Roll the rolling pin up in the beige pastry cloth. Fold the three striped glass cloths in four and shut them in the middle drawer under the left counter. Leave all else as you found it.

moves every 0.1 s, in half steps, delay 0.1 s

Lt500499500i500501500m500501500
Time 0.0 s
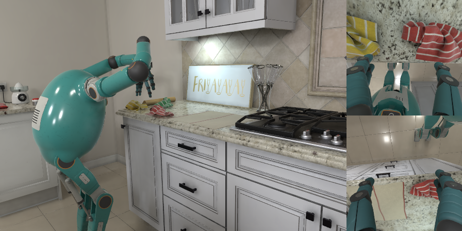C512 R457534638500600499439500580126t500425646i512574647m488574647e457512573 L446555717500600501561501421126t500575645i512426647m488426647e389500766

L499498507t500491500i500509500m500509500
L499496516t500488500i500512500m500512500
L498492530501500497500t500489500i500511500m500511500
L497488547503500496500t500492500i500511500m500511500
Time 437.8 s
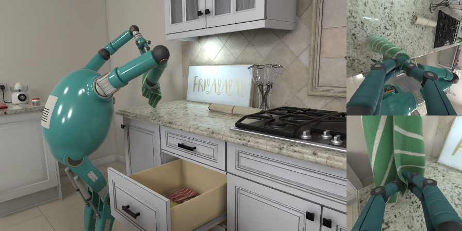C512 R460544738495525597600500506000t500497645i512503647m488503646e480493620 L454492752543581460547442433000t500500643i512497645m488493645e367485790

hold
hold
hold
R502500499 L500500500502502499500
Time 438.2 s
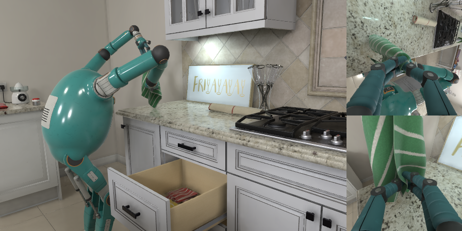C512 R460544738495525597600500506000t500497645i512503647m488503646e480493620 L454492752543581460547442433000t500500643i512497645m488493645e367485790

R506498494499500498500 L502500499504502498500
R511494492496498497500 L504500498504504498500
R514492488494498497500 L505500497505508497500
R518490486493498495500 L505500497507510496500
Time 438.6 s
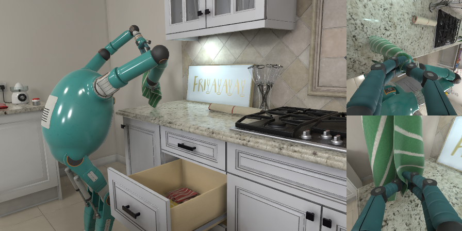C512 R462543737494526596600499507000t500497645i512503647m488503646e480493618 L455492752543581461544443431000t500500643i512498645m488493645e367485790

R520488483493498495500 L505500497509510495500
R524486481492498493500 L508500498511512494500
R526486477491496491500 L510500497511516492500
R530484475488496490500 L509502495511518492500
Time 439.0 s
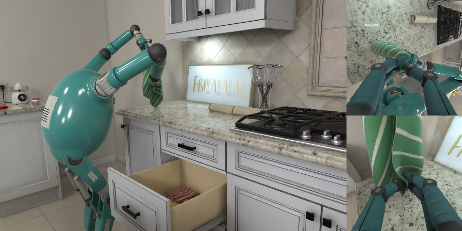C512 R466540733493532595599494509000t500497645i512503647m488503646e477491612 L456492751543582462535446423000t500500643i512498645m488493645e369485789

R532482474487496489500t500526483 L510504497514518493500
R532480474487496489500 L512502496514518493500
R533482473485496490500 L511502494513518491500
R533480473485496490500 L511504494515518490500
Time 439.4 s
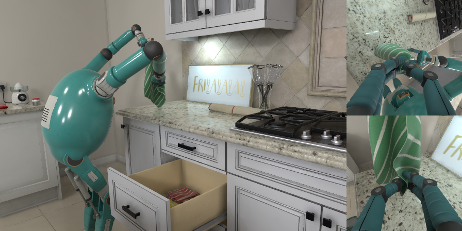C512 R471537727493540591599489513000t500497645i512503647m488503646e473488605 L458493750543583464523452415000t500500643i512498645m488493645e372485788

R533480476488496490500e489498479 L512506496516518492500
R533482476488496490500e494506480 L513504495514518493500
R533482476487496489500e495510482 L513504495513520491500
R531480477485496490500e497512486 L512506496513520491500e507496496
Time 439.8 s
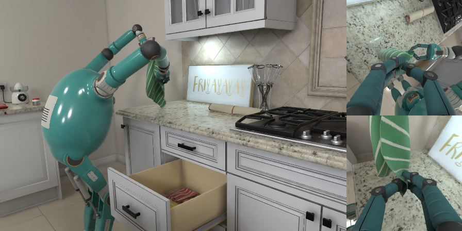C512 R479533721493550586597482518000t500498645i512503647m488503646e470488600 L461494749544584467506461408000t500500643i512498645m488493645e374485787

R529480478485496490500e501512488 L512506496515518490500e504496495
R529480478487496489500e501508493 L512502493515518490500
R529484478488498490500e503508496 L512508493514518493500
R530480480488496490500e504506498 L511506494514518493500
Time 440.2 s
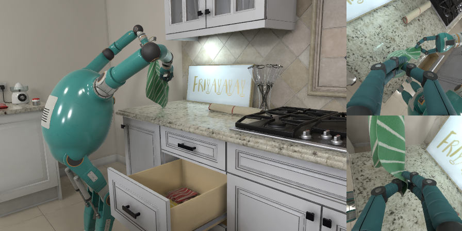C512 R485529716495559581594477523000t500498645i512502647m488503646e470491597 L464495748545584470490472405000t500500643i512499645m488493645e376485785

R528480481486496491500e504504503 L511506494513518491500
R526484482485496490500e505504504 L513508495513518491500
R526482482487496489500e506504506 L513508495516520492500
R526480482487496489500e504498507 L512506493516520492500
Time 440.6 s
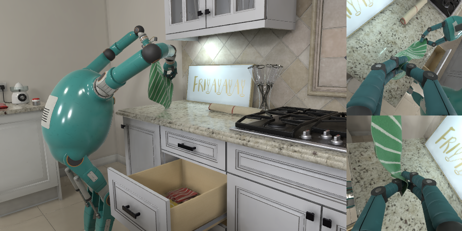C512 R491525711496566575592473528000t500498645i512502647m488503646e471492597 L466496747546584472477481405000t500500643i512499645m488493645e378486785

R526482482485496490500e506500511 L512510493515520490500
R526480482485494490500e507500512 L513510495515520490500
R527482483485494490500e507500512 L512512496516518492500
R526482484487496489500e507498512 L512512493515518490500
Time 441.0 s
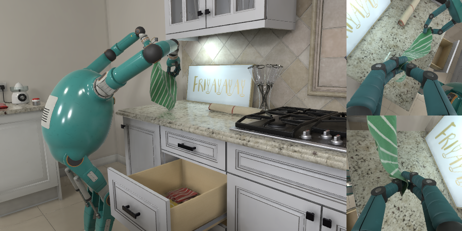C512 R497521706499574567588469535000t500498645i512502647m488503646e472492599 L469499746548584475459496409000t500500643i512499645m488492645e380487784

R525484482487496489500 L512514493515520490500
R526482484487496489500 L513514495516520492500
R524480485485496490500 L513516495514520493500
R524482485485496490500e506494520 L514516493513520491500
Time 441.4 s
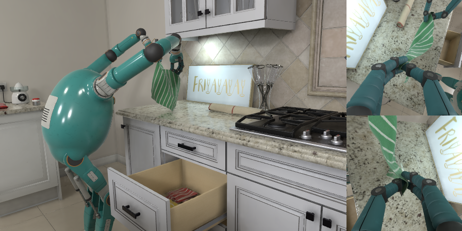C512 R503517702504580560584465541000t500498645i512502647m488503646e473491602 L472502745550583477446510416000t500500643i512499645m488492645e381488784

R524484485487496489500e508498519 L514516493515520490500
R524484485488496490500e503490519 L512518493516520492500
R524482485485494490500e501486520 L513518495516520492500
R520484487485494490500 L512516493513518491500
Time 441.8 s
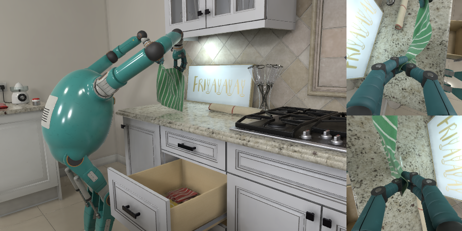C512 R508513699508585552580463548000t500498645i512502647m488503646e474490606 L475505743553582479435522427000t500500643i512499645m488492645e383490784

R519486490488496490500 L511516494511516492500
R516488492491498491500 L512514496511514494500
R514488493492498493500 L509512495511512494500
R512490493493498495500 L507510496508510494500
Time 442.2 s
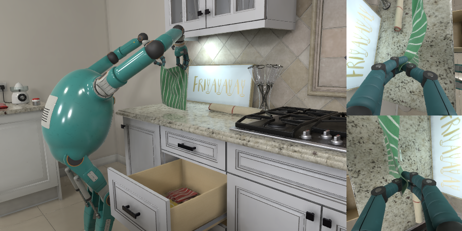C512 R512510696512588545576462553000t500498645i512502647m488503646e474487609 L478509742555581479429532437000t500500643i512499645m488492645e384492785

R509492495494498497500 L505508497506508494500
R505496497495498496500e504504507 L504506500505506497500
R505496497e505506504 L504504498504504498500
Re504504503 L502502499502502499500
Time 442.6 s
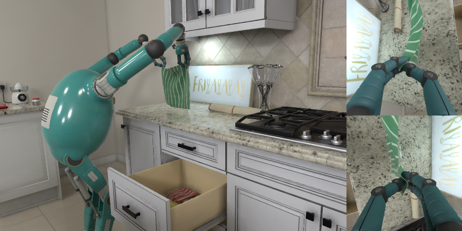C512 R514509695514590542574462556000t500498645i512502647m488503646e474487611 L479510741556580480427537443000t500500643i512499645m488492645e384493785

hold
hold
hold
hold
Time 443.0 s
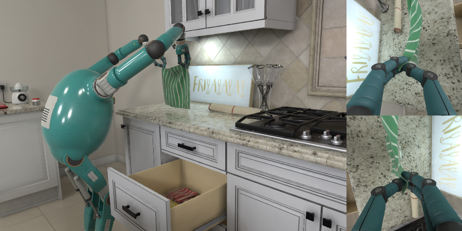C512 R514509695514590542574462556000t500498645i512502647m488503646e475487612 L479510741556580480426537444000t500500643i512499645m488492645e384494785

hold
hold
hold
hold
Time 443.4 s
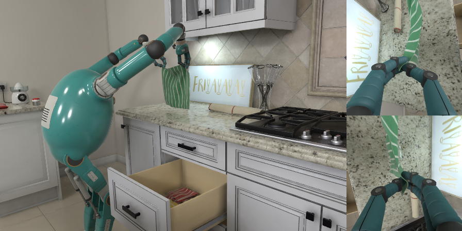C512 R514509695514590542574462556000t500498645i512502647m488503646e475487612 L479510741556580480426537444000t500500643i512499645m488492645e384494785

hold
hold
hold
hold
R498502496 L497500499
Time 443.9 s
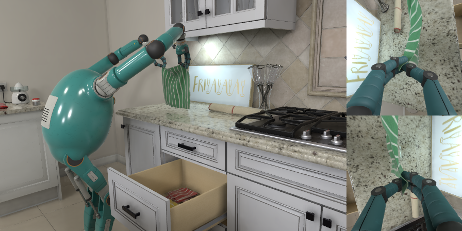C512 R514509695514590542574462556000t500498645i512502647m488503646e475487612 L479510741556580480426537443000t500500643i512499645m488492645e384494785

R496506493 L495502498
R495508491 L491504496
R492510489 L486506494
R488514486 L485506492
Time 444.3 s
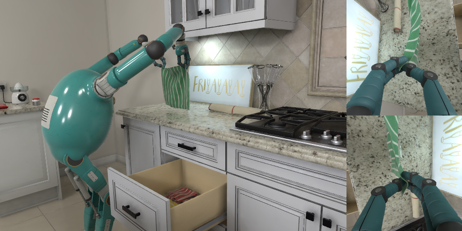C512 R514510694514590542574462556000t500498645i512502647m488503646e475488610 L478511741556580480426537444000t500500643i512499645m488492645e384494786

R485516485 L481510490
R482518483 L479514486
R479520482 L477518483
R478522480 L475522482
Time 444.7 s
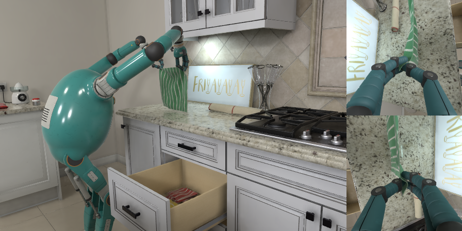C512 R510513690514590542574462556000t500498645i512502647m488503646e474490605 L474513739556580480427538443000t500500643i512499645m488492645e381494788

R478522480 L475522484
R477524483499500498500 L478524484
R477524483 L478526484
R479524482 L478526484
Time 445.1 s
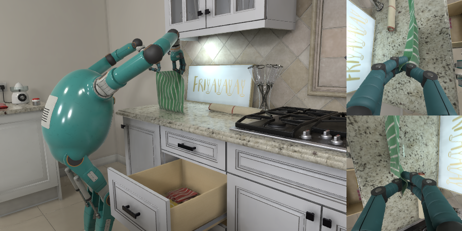C512 R506518687514590542574462556000t500498645i512502647m488503646e472493598 L469517735557580480427538443000t500500643i512499645m488492645e379495790

R480526483 L480526483501502502500
R480528483 L479526482
R480526483 L480526483e488498507
R480526483 L479528486e491500505
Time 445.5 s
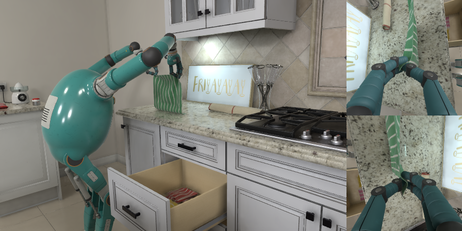C512 R501524683515590542574462556000t500498645i512502647m488503646e471497593 L464524731556580480426538444000t500500643i512499645m488492645e377497792

R480528483 L479528486
R482528483 L481530485
R483526484 L480528483
R481528485 L481528485
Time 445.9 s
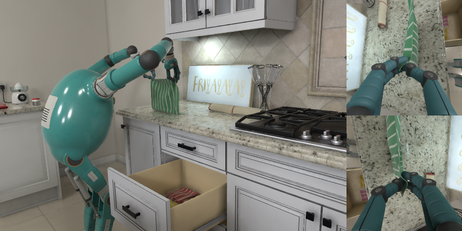C512 R496530679515590542574462556000t500498645i512502647m488503646e469500588 L460530728556580480426538444000t500500643i512499645m488492645e375497793

R481528485 L481528485
R481528485 L481528485
R481528485 L481530485
R482528483 L481530485
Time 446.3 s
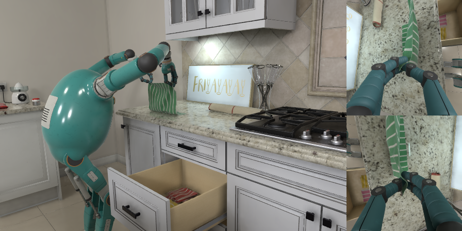C512 R492537676515590542574462556000t500498645i512502647m488503646e466504583 L455536725556580480426538444000t500500643i512499645m488492645e375499794

R483528484 L481528485
R481528485 L481528485
R481528485 L481528485
R484524486 L482526487e502502499
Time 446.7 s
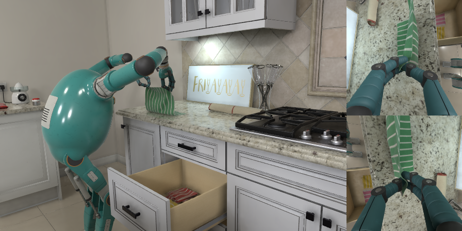C512 R488543673515590542574462556000t500498645i512502647m488503646e463507579 L451542722556580480426538444000t500500643i512499645m488492645e375501795

R485522488 L485522488
R487518489 L488518490
R491516491 L490516494
R493510495 L493512495
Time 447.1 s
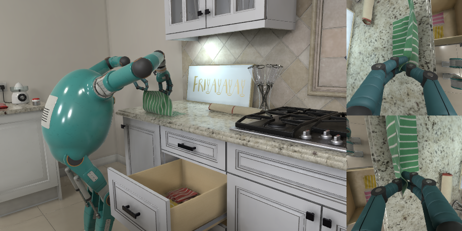C512 R485548670515590542574462556000t500498645i512502647m488503646e461509575 L448547719556580480426538444000t500500643i512499645m488492645e375502795

R494506497 L495508496
R498504496
hold
R500500500
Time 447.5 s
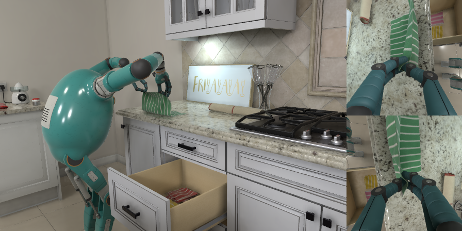C512 R483550669515590541574462556000t500498645i512502647m488503646e460510574 L447549718556580480426538444000t500500643i512499645m488492645e376502795

hold
hold
R502500504498498501500 L499500503499500503500
R505500504496498505500 L503500505496498505500
R506500508493500508500 L506500508493498508500
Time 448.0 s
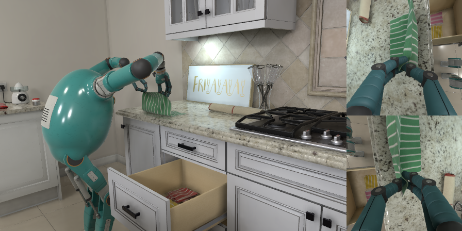C512 R484550670514590541574463557000t500498645i512502647m488503646e460509575 L447549718555581479426536444000t500500643i512499645m488492645e376502795

R508500511492500511500 L507500510491500509500
R512502514491498514500 L509502513489500513500
R515504515489498517500 L513504516486500516500
R517506518488498520500 L517506518484500517500
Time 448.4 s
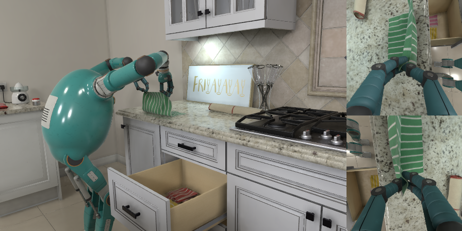C512 R486550672505593535576474559000t500499644i512502647m488503646e464506580 L448550720548584473423525441000t500500643i512499645m488492645e375504796

R518506522488498520500 L517508520483498518500
R520508521486498521500e530476552 L517510520483498520500
R520512521486498521500e527476556 L518512522485498519500e507520501
R521516523487498518500 L519516524485498519500e508522503
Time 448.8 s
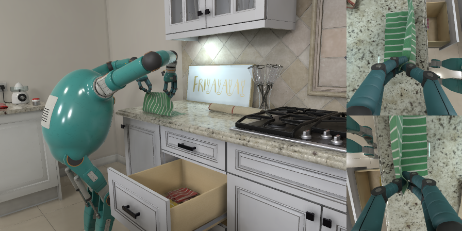C512 R489551676489596526578492562000t500499644i512502647m488503646e471502590 L452552724536586463422506438000t500500643i512499645m488492645e376509798

R522520525487498518500 L521520523484500517500m500518491e513526500
R521522523488500520500 L520520521484500517500e513528500
R520522521488500520500 L520522521485498519500e516524496
R519520519489498517500 L519522519486498516500e518524495
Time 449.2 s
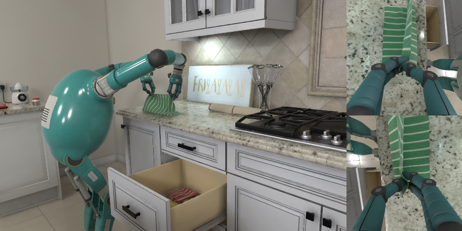C512 R494555681474595517578510562000t500499644i512502647m488503646e477499603 L456556729524585453423488438000t500500643i512499645m488493645e379515798

R519522519492498515500 L519524519489498513500
R518526517491500514500 L517524518489498513500
R518524517491500514500 L517522516489498513500
R517526516492500515500 L516526517490498515500
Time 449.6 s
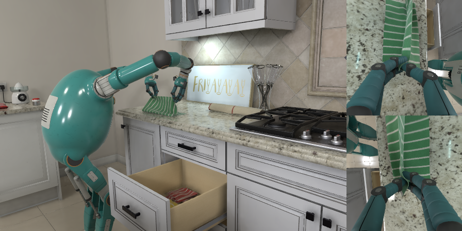C512 R498560685463592510575523562000t500499644i512502647m488503646e482500615 L460561733515583446426473439000t500500643i512498645m488493645e382520797

R517526516492500515500 L516528517490498515500
R516526514491500514500 L516528514490498512500
R515528512493500513500 L515528512490498512500
R513530511493500513500 L513530511490498512500
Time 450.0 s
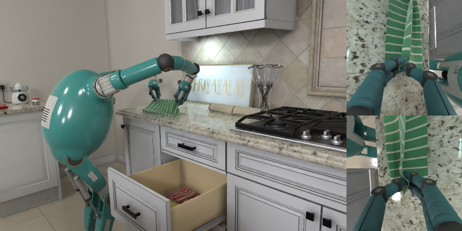C512 R502565688453588505572535561000t500499644i512502647m488503646e486504625 L463567736507579439430461440000t500500643i512498645m488493645e386526795

R513530511495500512500 L512530510492498511500
R512528510494500510500 L509530509494500510500
R510526506495500507500 L508526507495498507500
R506524503497500506500 L506522503496498505500
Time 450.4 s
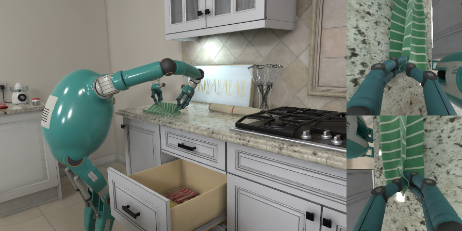C512 R505572690446584501568543559000t500499644i512502647m488503646e488509634 L465573738501576435434452443000t500500643i512498645m488493645e390531792

R504518503 L505518504496500505500
R504514503499500503500 L504514503497500504500
R504508503 L503510501
R501504502
